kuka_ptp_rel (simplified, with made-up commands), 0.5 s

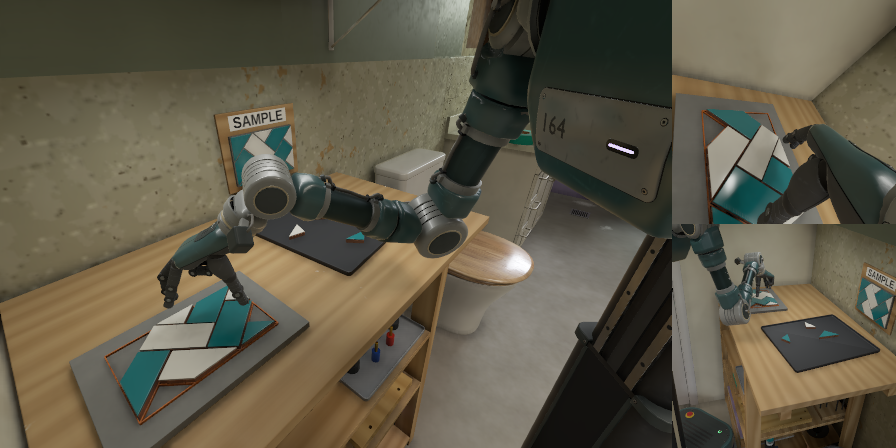R joints 8 14 -17 114 5 -77 17, 518 -112 76, 8 0 -100, 99 7 8, 96, tips 15 -11 124, 24 104 125, 6 104 125, -10 40 66, -22 39 59. Torso joints 812. Base. Camera 294 263 424, 3 -87 -49, -100 -2 -1

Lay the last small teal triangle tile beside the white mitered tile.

PTP_REL {A1 -10.66, A2 2.85, A3 7.65, A4 10.02, A5 -2.89, A6 -3.48, A7 5.95}
GRIP(66.5)
SET_thumb({thumb_x 0.3, thumb_y 16.3, thumb_z 0.0})
SET_index({index_x 0.0, index_y -19.1, index_z 0.3})
SET_middle({middle_x 0.0, middle_y -19.8, middle_z -0.1})
